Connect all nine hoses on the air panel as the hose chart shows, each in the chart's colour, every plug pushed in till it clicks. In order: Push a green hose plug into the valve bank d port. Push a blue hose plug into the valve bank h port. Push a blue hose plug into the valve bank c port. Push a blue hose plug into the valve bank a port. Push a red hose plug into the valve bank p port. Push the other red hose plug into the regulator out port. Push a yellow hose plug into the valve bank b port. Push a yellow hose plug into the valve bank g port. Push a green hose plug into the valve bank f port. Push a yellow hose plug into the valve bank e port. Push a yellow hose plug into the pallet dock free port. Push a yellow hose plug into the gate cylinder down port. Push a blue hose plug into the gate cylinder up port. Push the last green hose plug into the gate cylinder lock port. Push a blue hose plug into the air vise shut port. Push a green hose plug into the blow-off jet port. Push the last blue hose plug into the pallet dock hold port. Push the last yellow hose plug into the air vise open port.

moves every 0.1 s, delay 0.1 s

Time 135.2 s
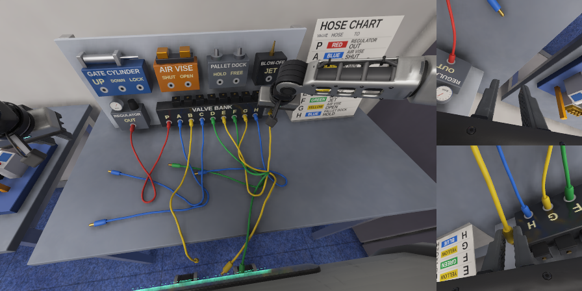C552 R538592359505586551401500510014e597531296 L391587317477587544411500454031e369525231 E493552

R462462495501489500500e485482510
R463462495501489500500
R464465495500490500500
R466469497500491500500
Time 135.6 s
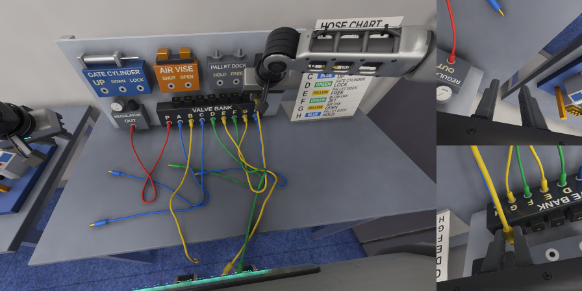C552 R524578357498585552400500496014e591524300 L391588317477587544411500454031e369525231 E493552

R473479501501492500500
R480490504501494501500
R488502508500497501500
R493509510
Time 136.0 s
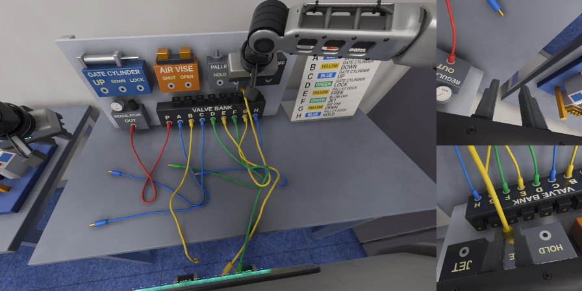C552 R515574359493585552401500488014e585522303 L391587317477587544411500454031e369525231 E493552

R497511509
R499508505
R500504502
hold
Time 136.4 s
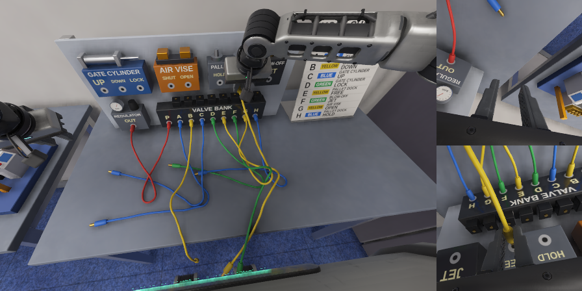C552 R514577361493585552401500488014e584524304 L391587317477587544411500454031e369525231 E493552

hold
R500500503
R500499505
R499499506e497496501
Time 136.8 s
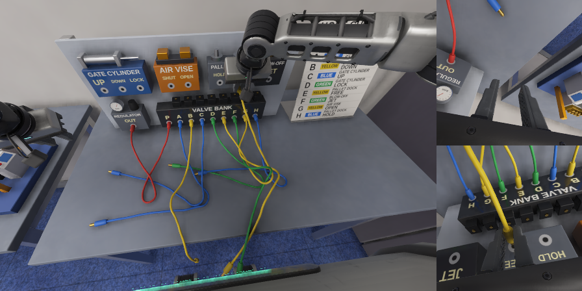C552 R514576362493585552401500488014e583524304 L391587317477587544411500454031e369525231 E493552

R499500507
R499500508499500500500
R499500509
R499499510
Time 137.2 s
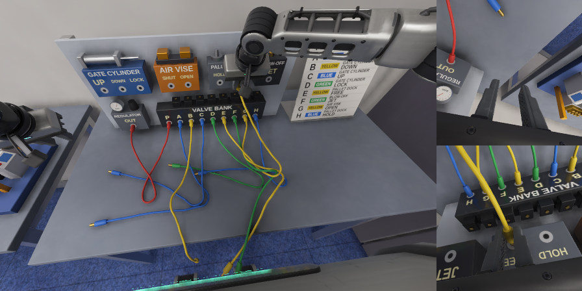C552 R514576366493586551401500487014e581524305 L391587317477587544411500454031e369525231 E493552

R499498512
R498497514
R498496514
R499497513
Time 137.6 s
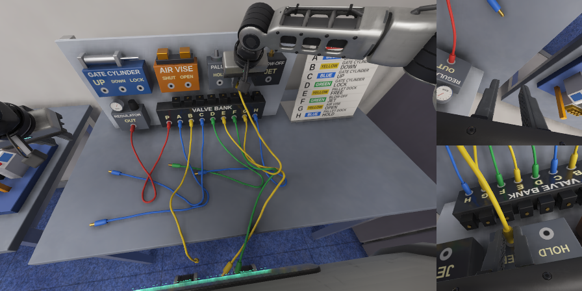C552 R513576369494587549401500488014e579524306 L391587317477587544411500454031e369525231 E493552

R499497511
hold
hold
R500498503
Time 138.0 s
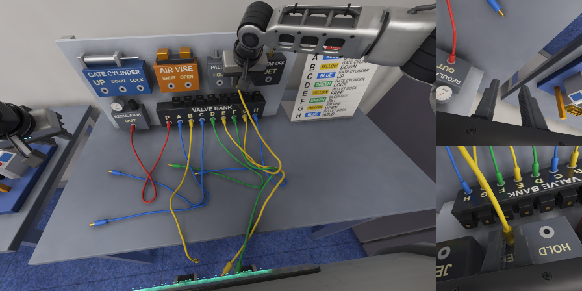C552 R513576369494587550401500487014e579524306 L391587317477587544411500454031e369525231 E493552

R500500499
R500500498
R500500498501499500517
hold
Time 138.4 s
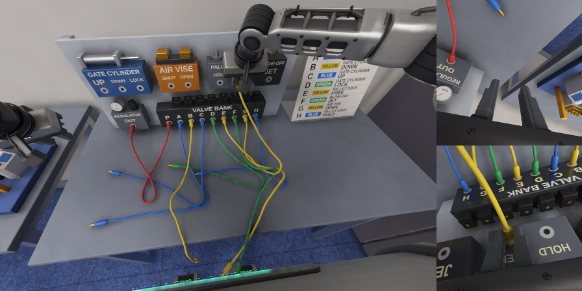C552 R513576368493585552401500487023e580524305 L391587317477587544411500454031e369525231 E493552

R500499499
hold
hold
hold
R501495495 L506502499500507500500
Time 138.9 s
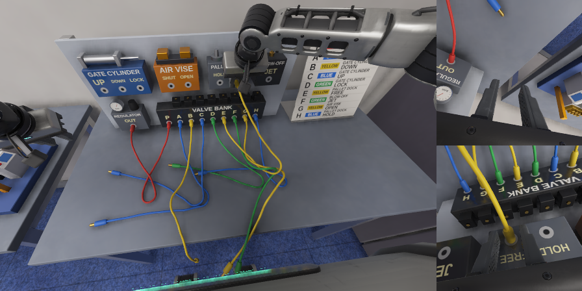C552 R513576368493585552401500487031e580524305 L391587317477587544411500454031e369525231 E493552

R502489490 L514505499500516500500
R505485483500501500500 L521507498501525500500
R509484478500502500500 L526508497501531500500
R518486476500503500500e522490488 L530510496500534500500
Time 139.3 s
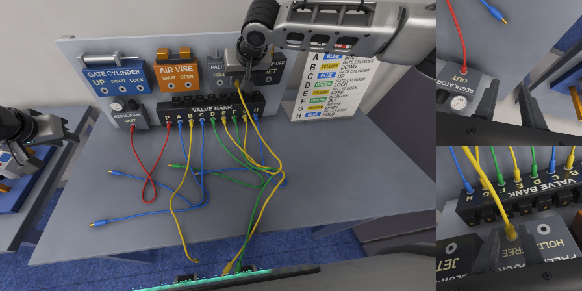C552 R515572363493585552401500488031e585522303 L397590317490587549402500480031e369527227 E493552

R527489477500504500500e525490485 L532511495500536500500
R537494481499505500500 L533511493500538500500
R544499485499506500500 L533510492500538500500
R547504488499507500500 L533511490500538500500
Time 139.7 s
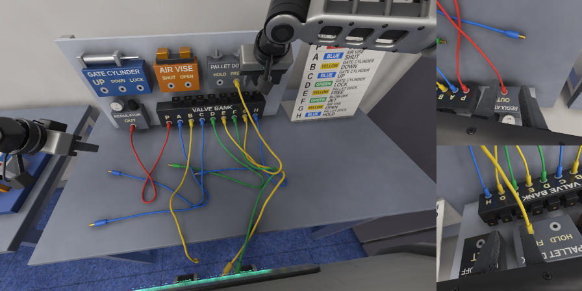C552 R530567353497585552400499495031e598520295 L413595314520587546408500540031e369528227 E493552

R548507489499508499500 L533511488500538500500
R547511489499508499500 L533511486500539500500
R545515489499507500500 L533510484500539500500
R544520489499507500500 L534511481500538500500
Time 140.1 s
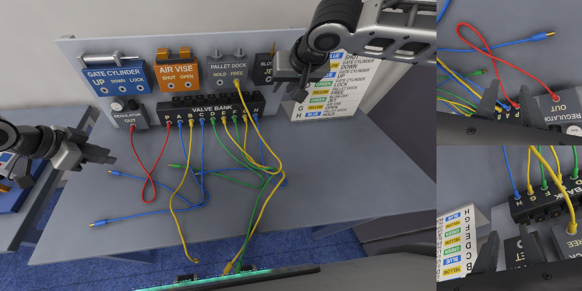C552 R548571349503586551400500505031e611524283 L426599309540587530439500579031e370528234 E493552

R544523489499507500500e522508470 L534511479500538500500e506499526
R544523490499507500500e520507469 L534511477501538500500e507500529
R543522490500506500500e518506469 L533511475501538500500e510501529
R538520491500506500500e514507473 L533511472500538500500e511503532
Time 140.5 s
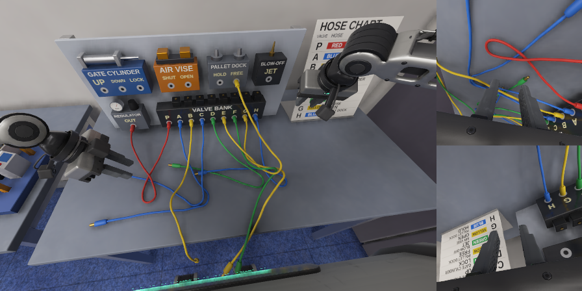C552 R569582344508586550401500516031e620527270 L442604298550587502497500600031e373528246 E493552

R531516492500505500500 L533511471500538500500e514504535
R522512495499503500500 L534511469500538500500e518504537
R514508497499502500500 L534511468500538500500e522506538
R507504499 L533511466500537500500e526507539
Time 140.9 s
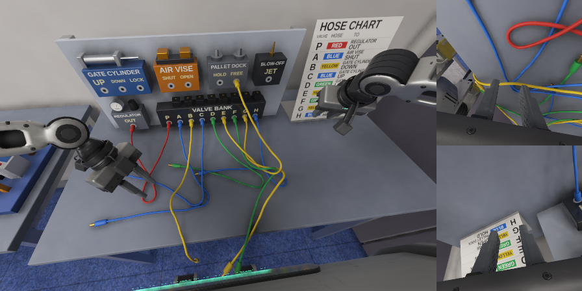C552 R580587342510587549402499521031e623529263 L457609285543587474552500586031e380530262 E493552

R502501499 L532510467500536500500e531506540
L529509470500533500500
L524508474500528500500
L517506482500519500500
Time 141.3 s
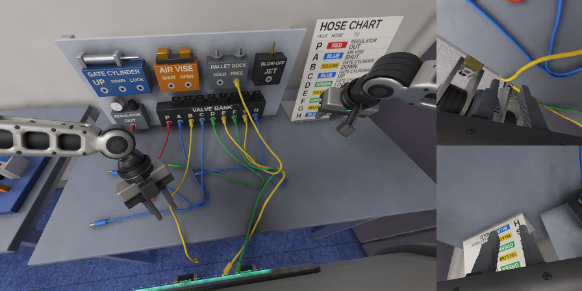C552 R580587341511587549402500522031e623529263 L468613273527587458584500555031e393533277 E493552

L511504489500512500500
L505501495
hold
L500500500500500500500
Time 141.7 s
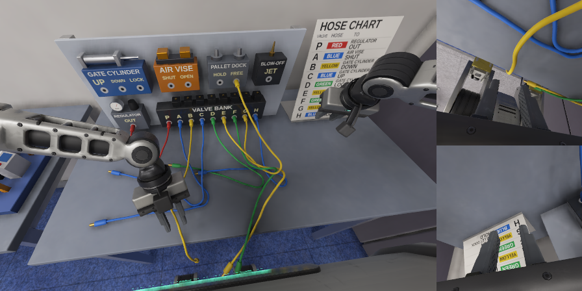C552 R580587341511587549402500522031e623529263 L472614269520587455591500541031e397534280 E493552

hold
L500500500500500500495
L501505496
L504513490500500500494
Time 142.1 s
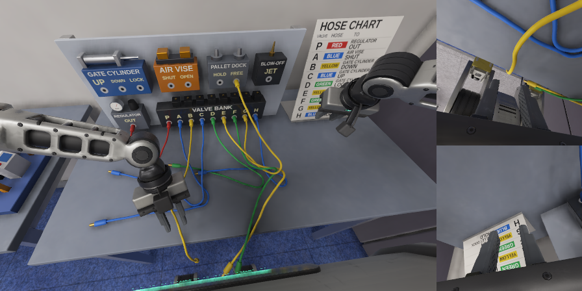C552 R580587341511587549402500522031e623529263 L472615268520587455591500541026e398535281 E493552

L507519486
L507522486e509512505
L505522490e508512504
L502519496e506511502
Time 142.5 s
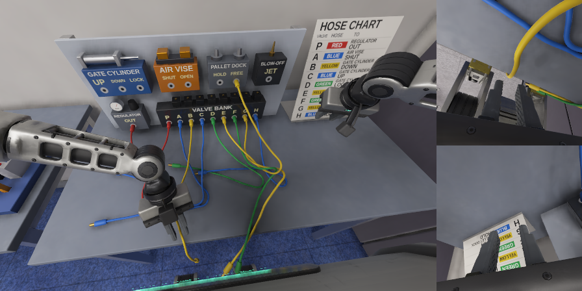C552 R580587341511587549402500522031e623529263 L475624263520587454591500541021e401540283 E493552

L500514499e502508500
L500509500e502505500
L500506500
hold
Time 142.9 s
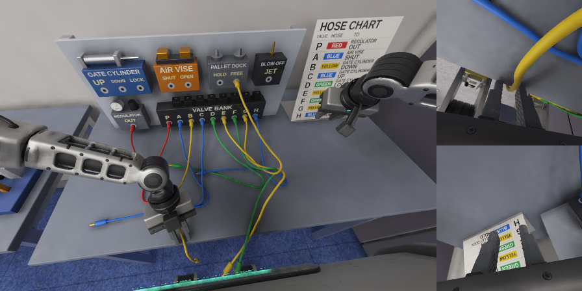C552 R580587341511587549402500522031e623529263 L475628263520587454591500541021e402543283 E493552

L500502500500500500486
hold
hold
hold
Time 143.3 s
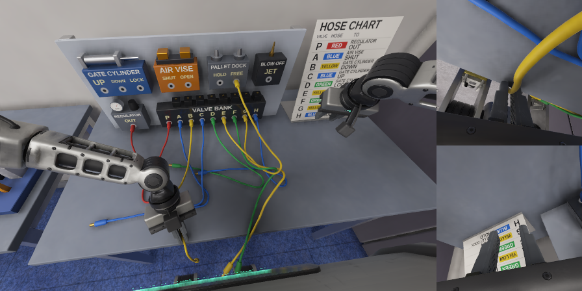C552 R580587341511587549402500522031e623529263 L475628263521587454591500541006e402543283 E493552

hold
L500502500500500500497
hold
hold
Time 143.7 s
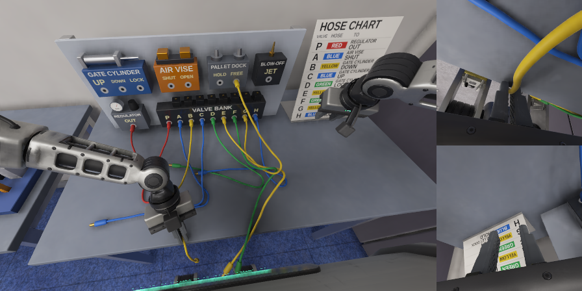C552 R580587341511587549402500522031e623529263 L475628263520586454591500541005e402543283 E493552

L500490502500497500507
L501477506500495500500
L502465510500492500500
L503460512500490500500e489475495
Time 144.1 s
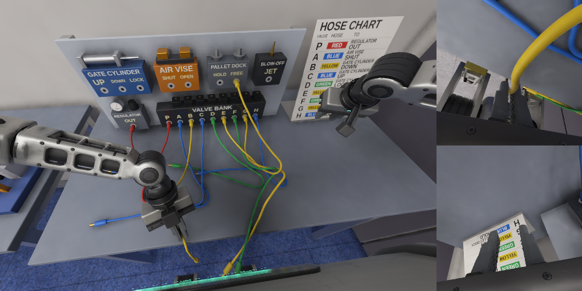C552 R580587341511587549402500522031e623529263 L475617266525587457587500549006e399538281 E493552

L503458513500489500500e489473494
L503458513500489500500
L503460513499488500500
L502464513499487500500
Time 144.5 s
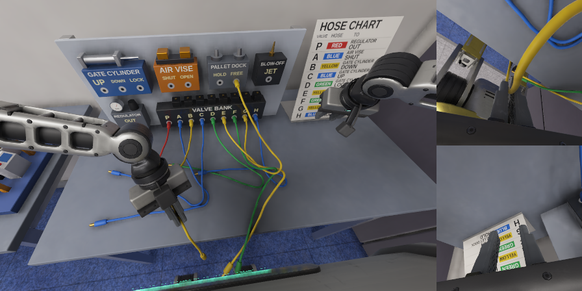C552 R580587341511587549402500522031e623529263 L476600272532587462577500564006e394528278 E493552

L501469513500485499500
L501472513500483499500e489483487
L501474512499482500500
L501474512500482500500
